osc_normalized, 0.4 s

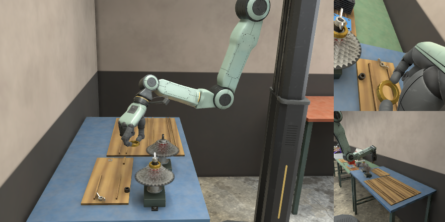R 541 290 161, 2 3 -100, 44 90 4, 21, tips 22 29 129, 23 83 130, 8 54 76, -14 51 67. Base. Camera 297 1452 678, 9 -95 -30, -99 -10 2

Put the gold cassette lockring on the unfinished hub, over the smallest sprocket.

[-0.388, -0.370, 0.198, 0.000, 0.000, 0.000, 0.91, 0.000, 0.000, 0.000, 0.000, 0.000, 0.000, 0.000, 0.000, 0.000, 0.000, 0.000, 0.000, 0.000, 0.000, 0.000]
